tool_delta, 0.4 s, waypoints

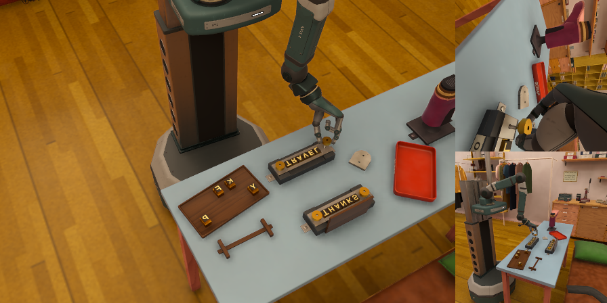R 291 1105 861, -3 82 -57, 100 1 -4, 13, tips 15 28 124, 15 66 125, 7 45 62. Camera 1894, -1 80 59, 100 1 0

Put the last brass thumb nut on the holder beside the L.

R503499505500500501487t500510498i501491498m500500500
